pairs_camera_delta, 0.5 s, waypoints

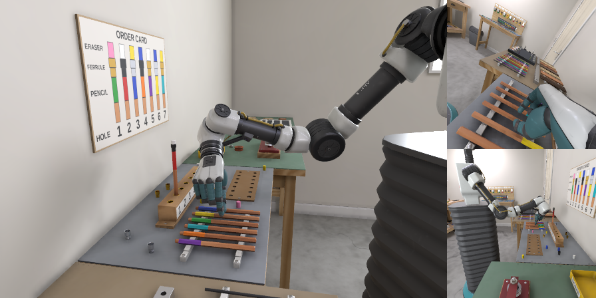R -4 148 708, 18 98 2, -18 5 -98, 6, tips 15 32 124, 15 61 125, 6 44 75, -10 41 65, -22 39 60. Base. Camera 1254, -1 -97 -26

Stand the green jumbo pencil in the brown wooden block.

position x=-1 y=+26 z=+0 rotation rx=+0.0 ry=+0.1 rz=+0.0 grip=+1 thumb thumb_x=+0 thumb_y=+0 thumb_z=+0 index index_x=-1 index_y=+1 index_z=+1 middle middle_x=+0 middle_y=+0 middle_z=-1 ring ring_x=+0 ring_y=+0 ring_z=-1 little little_x=+0 little_y=+0 little_z=+0 | base forward=+0 left=+0 turn_left=+0.0
